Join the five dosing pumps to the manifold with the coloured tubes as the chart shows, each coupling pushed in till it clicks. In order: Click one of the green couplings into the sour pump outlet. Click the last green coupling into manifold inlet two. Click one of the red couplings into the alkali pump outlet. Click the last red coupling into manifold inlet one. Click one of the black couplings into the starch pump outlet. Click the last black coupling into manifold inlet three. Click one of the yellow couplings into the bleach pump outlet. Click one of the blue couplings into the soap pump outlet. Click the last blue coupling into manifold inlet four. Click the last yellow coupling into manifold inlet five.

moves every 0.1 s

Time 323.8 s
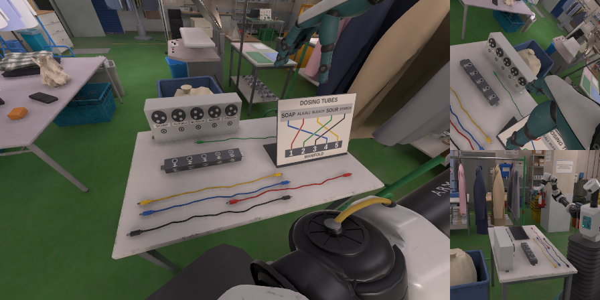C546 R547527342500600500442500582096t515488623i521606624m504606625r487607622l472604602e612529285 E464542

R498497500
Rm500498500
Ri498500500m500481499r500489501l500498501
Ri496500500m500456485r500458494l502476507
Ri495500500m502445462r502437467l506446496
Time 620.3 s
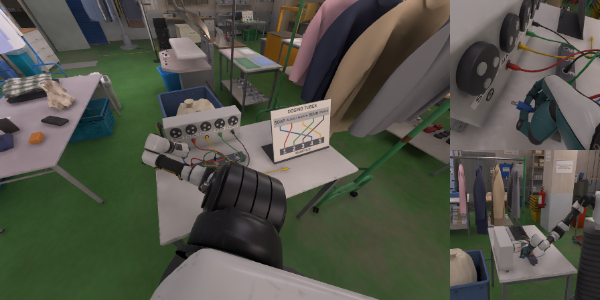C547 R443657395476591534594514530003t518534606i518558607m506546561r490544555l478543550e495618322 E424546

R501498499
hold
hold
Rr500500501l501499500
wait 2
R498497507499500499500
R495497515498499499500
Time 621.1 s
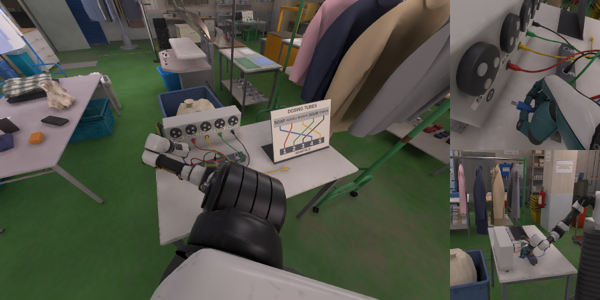C546 R443657396476591534594513530003t518534606i518558607m506546562r490544556l478542550e494618323 E424546

R494497517
R494498514
R495498512
R496498510
R497498508
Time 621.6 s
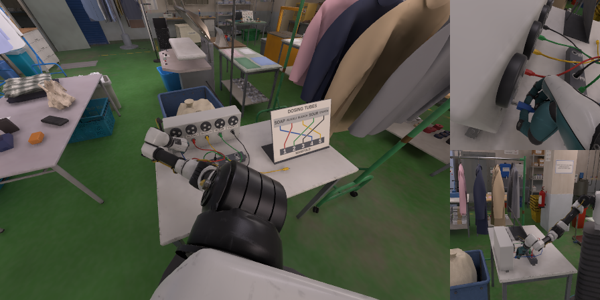C547 R440657404476592532594514531003t518534606i518558607m506546562r490544556l478542550e487613325 E424546

R498497506
R498498504
R498497503
Rt502511494i502490495m500499500
Rt503513493i503488494
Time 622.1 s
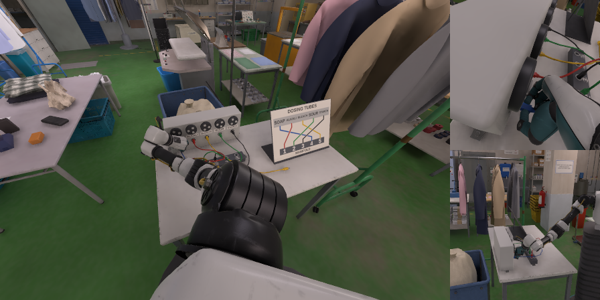C546 R439657407476592532594513531002t517534606i518558607m506546562r490544556l478542550e484612326 E424546

Rt503515492i503486493
Rt503517490i501484491
Rt504520488i499481487
R498498501500501500500t505521487i504481487
R498498503500503500500
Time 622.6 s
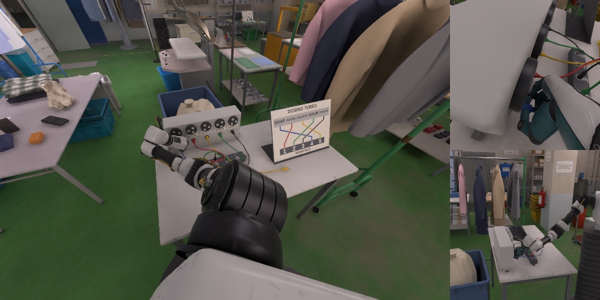C546 R439657407477592532594513530001t516535605i519558607m506545562r490544556l478542550e483612326 E424546

R498497504500503500500
R498497505500503500500
R498497505
R498497505500502500500
hold
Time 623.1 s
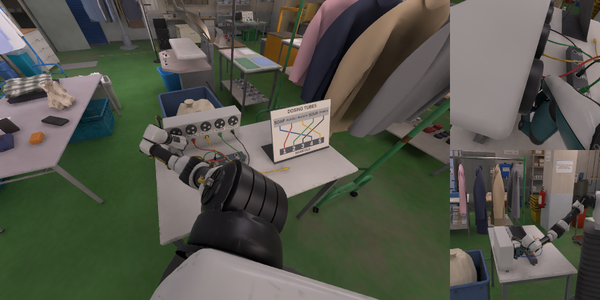C546 R439657409479592533596513525001t515536605i518558607m506545562r490544556l478542550e479609327 E424546

hold
hold
R498496504
R496494505
R493493505
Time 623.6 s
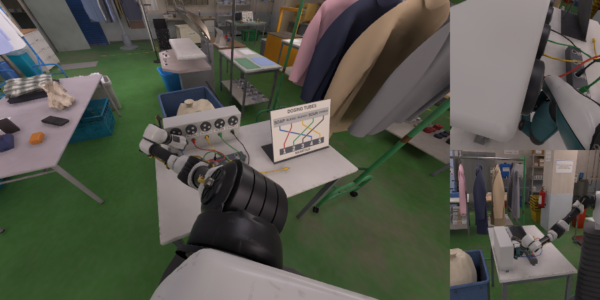C546 R439657409479592533596513525000t515536605i518558607m506545562r490544556l478542550e478609327 E424546

R492494504
R492495503
R493497504
R495499505
R498498506
